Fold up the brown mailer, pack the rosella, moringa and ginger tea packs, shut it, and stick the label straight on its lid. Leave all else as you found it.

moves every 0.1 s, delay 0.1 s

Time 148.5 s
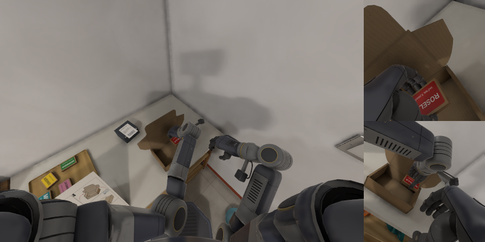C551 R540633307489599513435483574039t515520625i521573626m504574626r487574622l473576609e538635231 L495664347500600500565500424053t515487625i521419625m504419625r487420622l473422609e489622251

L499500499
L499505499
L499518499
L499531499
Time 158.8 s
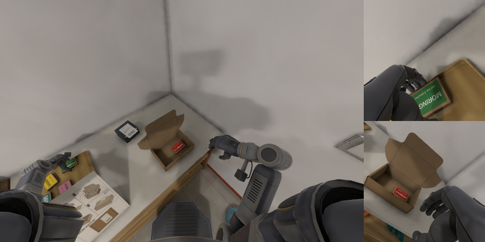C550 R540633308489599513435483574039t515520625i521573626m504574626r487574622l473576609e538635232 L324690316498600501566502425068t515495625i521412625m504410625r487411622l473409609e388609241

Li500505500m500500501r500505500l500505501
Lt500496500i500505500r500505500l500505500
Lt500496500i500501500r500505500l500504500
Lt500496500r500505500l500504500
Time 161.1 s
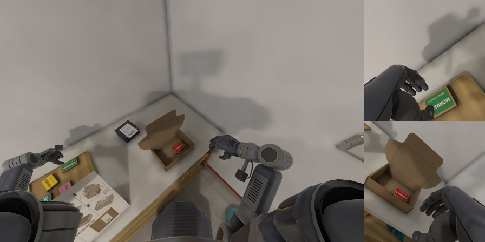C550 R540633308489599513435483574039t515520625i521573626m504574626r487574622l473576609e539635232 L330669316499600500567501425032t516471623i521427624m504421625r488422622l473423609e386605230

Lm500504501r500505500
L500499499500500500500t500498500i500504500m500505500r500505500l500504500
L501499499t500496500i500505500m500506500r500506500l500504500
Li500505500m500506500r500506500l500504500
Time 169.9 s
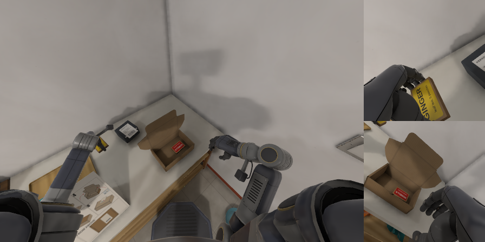C551 R540633307489599513435483574039t515520625i521573626m504574626r487574622l473576609e539635231 L386654332492599509575512435080t515502625i521406626m504407625r488407622l473411609e400620232

L545489471502502502500
L544489470501502502500e512504480
L545490471501502502500e504499484
L545491471501502502500e499496489
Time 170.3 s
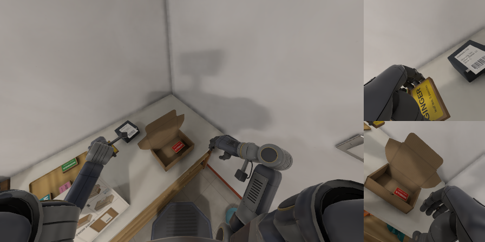C550 R540633308489599513435483574039t515520625i521573626m504574626r487574622l473576609e539635232 L406649321488598513573517434080t515502625i521406626m504407625r488407622l473411609e407624224

L546492472501502502500e497497496
L548494475500503501500e499501505
L550497479e505508514
L551499483499502501500
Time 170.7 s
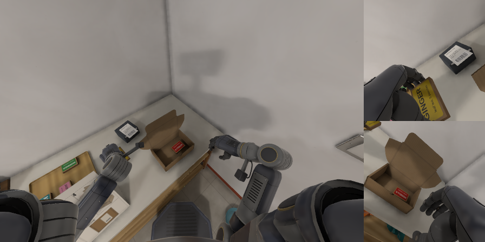C550 R540633308489599513435483574039t515520625i521573626m504574626r487574622l473576609e539635232 L426645309486598516570521432080t515502625i521406626m504407625r488407622l473411609e407623222

L552503491499503500500
L551508500497503499500
L547514512496502498500t500491501i499503501m501504500
L543518522495502496500
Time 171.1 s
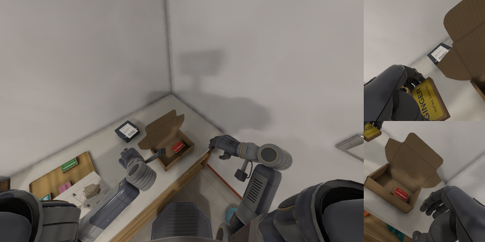C550 R540633308489599513435483574039t515520625i521573626m504574626r487574622l473576609e539635232 L448647305487598515568520430080t515502625i521406626m504407625r488407622l473411609e418631230

L537521530495503495500
L532522535495503495500
L530523537495502496500
L528522536495502496500
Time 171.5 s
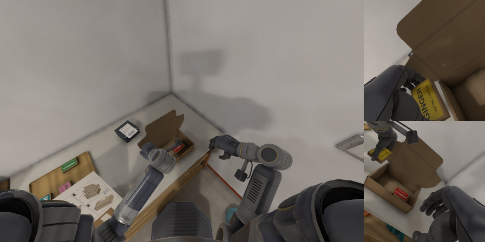C550 R540633308489599513435483574039t515520625i521573626m504574626r487574622l473576609e538635232 L465656318493599508567510426080t515502625i520406626m504407625r488407622l473410609e443637235

L525520532496502496500e548494514
L520517527497501496500e538493514
L512510515
hold
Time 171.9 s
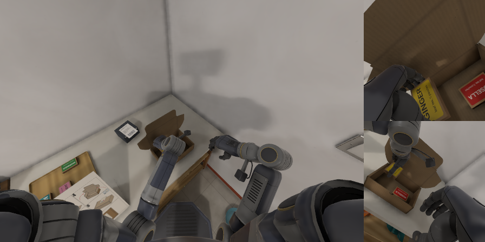C551 R540633308489599513435483574039t515520625i521573626m504574626r487574622l473576609e538635231 L477664331499600500566501424080t515502625i520406626m504407625r488407622l473410609e464635241

hold
hold
hold
hold
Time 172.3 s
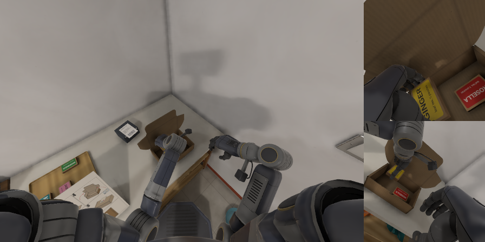C550 R540633308489599513435483574039t515520625i521573626m504574626r487574622l473576609e538635232 L478665333499600500565500424080t515502625i520406626m504407625r488407622l473410609e466634242

L499500500
L498500499
hold
hold
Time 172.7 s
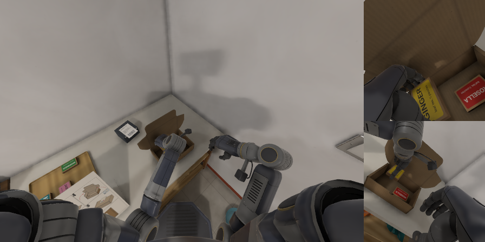C551 R540633308489599513435483574039t515520625i521573626m504574626r487574622l473576609e538635231 L477665333500600500565500424080t515502625i520406626m504407625r488407622l473410609e465634242

hold
L500515500
L499531500
L498538499
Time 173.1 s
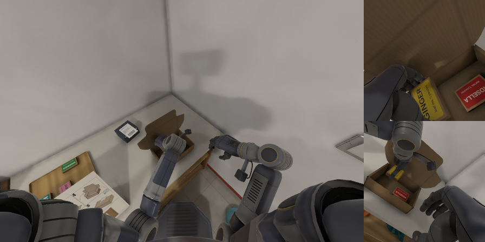C550 R540633308489599513435483574039t515520625i521573626m504574626r487574622l473576609e538635232 L477668333500600500565501424080t515502625i520406626m504407625r488407622l473410609e465635241

L499539498
L500533499
L500526499
L500522499
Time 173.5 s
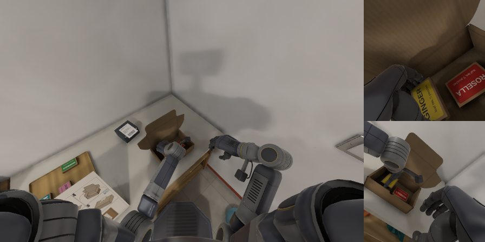C550 R540633308489599513435483574039t515520625i521573626m504574626r487574622l473576609e538635231 L477684333499600500565500424080t515502625i520406626m504407625r488407622l473410609e461635240

L499520499
L499511499
L500503499
hold
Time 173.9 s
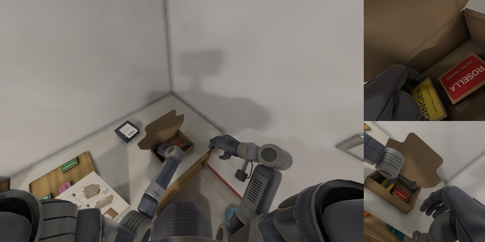C550 R540633308489599513435483574039t515520625i521573626m504574626r487574622l473576609e538635232 L477692333499600500566501424081t515502625i520406626m504407625r488407621l473410609e461635241

hold
Lt500495501i500501500m500502500r500501500l500499500
Lt500499500i501500500m500500501r500500501l500499500
Lt500501500i500498500m500498500r500498500
Lt500502500i500497500m500497500r500497500l500498499
Lt500503500i499496500m500496500r500496500l500496498
Lt500507499i500494499m500488500r500489500l499489495
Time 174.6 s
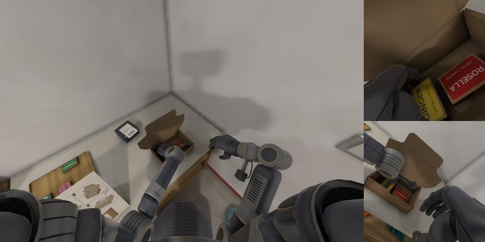C550 R540633308489599513435483574039t515520625i521573626m504574626r487574622l473576609e538635232 L477692333499600501566501424085t515504625i520404626m504406625r488405622l473410609e461635241

Lt500508498i500494499m500486500r500490500l499489495
Li501495498m500485499
Lt500502499m500491499l499493497
Li501497499m500495500l499494497
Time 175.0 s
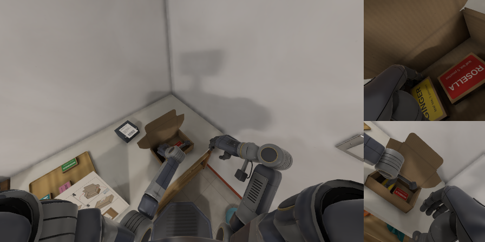C550 R540633308489599513435483574039t515520625i521573626m504574626r487574622l473576609e538635232 L477692333499600501565501424096t515512623i520398625m504392625r487394622l473402606e461635241

Ll499495497
Li500495498m500501500
L500491499m499502500
L500477499i500497499m499504500
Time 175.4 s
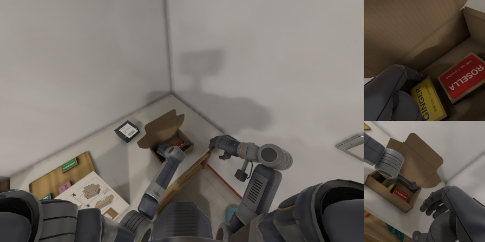C550 R540633308489599513435483574039t515520625i521573626m504574626r487574622l473576609e538635232 L477692333499600500565501424096t515512623i521397625m504387625r487394622l472397603e461635241

L500463499m500504500
L499456499
L495456493501497500500m500502501e504499498
L487461483502492500500
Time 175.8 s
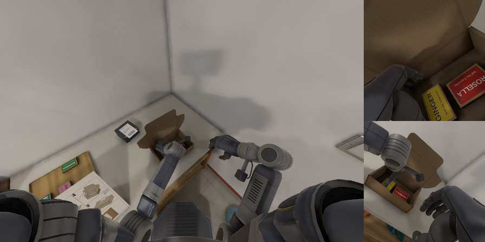C550 R540633308489599513435483574039t515520625i521573626m504574626r487574622l473576609e538635231 L477678333500600500565501424096t515512623i521394624m504392625r487394622l472398604e461635241

L480472474503488501500
L475483469504485501500m500501500
L473490467505483501500
L472493466505482500500
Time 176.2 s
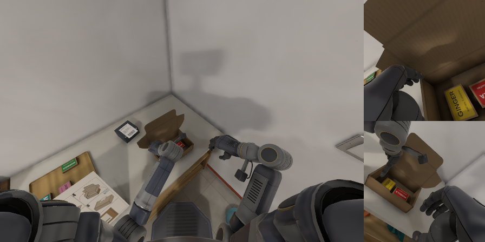C550 R540633308489599513435483574039t515520625i521573626m504574626r487574622l473576609e538635232 L469665323499600505577504436096t515512623i521394624m504393626r487394622l472398604e453636237

L472494467504482500500
L471494469504483501500
L469494473504483501500
L466495478504482500500
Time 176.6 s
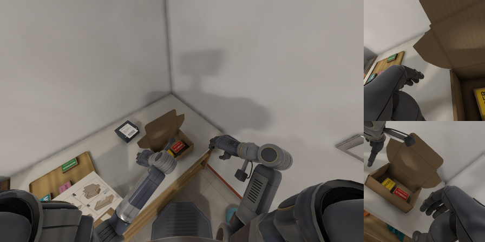C550 R540633308489599513435483574039t515520625i521573626m504574626r487574622l473576609e538635232 L457662310496599512591509459096t515512623i521394624m504394625r487394622l472398603e436636234

L462497485504482500500
L458498493504482500500e483495493
L455498502504483500500
L454499510504484500500
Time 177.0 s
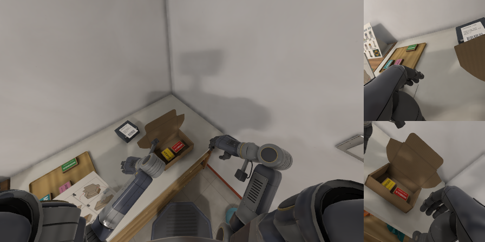C550 R540633308489599513435483574039t515520625i521573626m504574626r487574622l473576609e539635232 L443661304493598517598510482096t515512623i521394624m504394625r487394622l472398603e426634231

L454500518503484499500
L456499524503486499500
L459499526504487500500
L462500527503488500500
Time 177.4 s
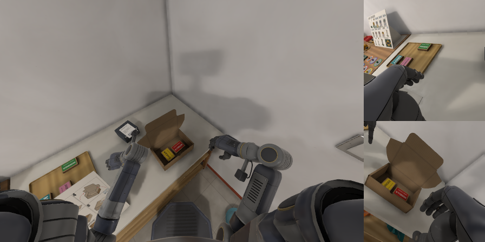C550 R540633308489599513435483574039t515520625i521573626m504574626r487574622l473576609e539635232 L423660310490598520599509507096t515512623i521394624m504394625r487394622l472398603e437636231

L464500528502489500500
L463499530503489501500
L461499533504489501500e524482561
L460499533504489501500
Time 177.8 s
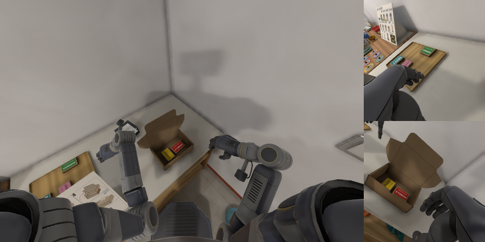C550 R540633308489599513435483574039t515520625i521573626m504574626r487574622l473576609e538635232 L403660324487597521596507527096t515512623i521394624m504394625r487394622l472397603e467633251

L458498532503489501500
L457498530503489500500
L456499524503490500500
L453500514503490501500
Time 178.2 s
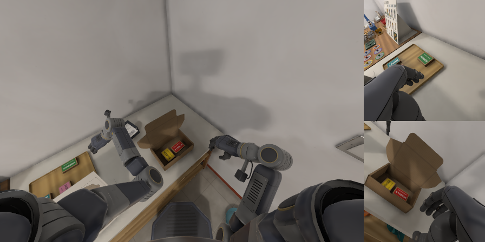C551 R540633307489599513435483574039t515520625i521573626m504574626r487574622l473576609e538635231 L385661338484596522590504544096t515512623i521394624m504394625r487394622l472397603e467623277

L451502502503491500500
L451503490502494500500
L453505481501495500500
L455505477500495500500e474494509
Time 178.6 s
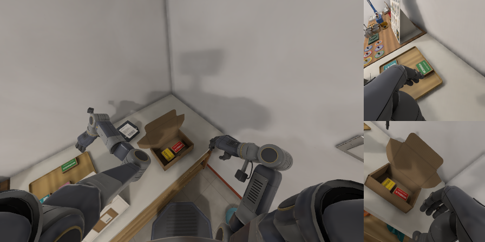C551 R540633307489599513435483574039t515520625i521573626m504574626r487574622l473576609e538635231 L364662339482596523583502555096t515512623i521394624m504394625r487394622l472397603e454617289

L457505475500496499500
L457506474500496499500
L457506473500496500500
L457506473500496500500
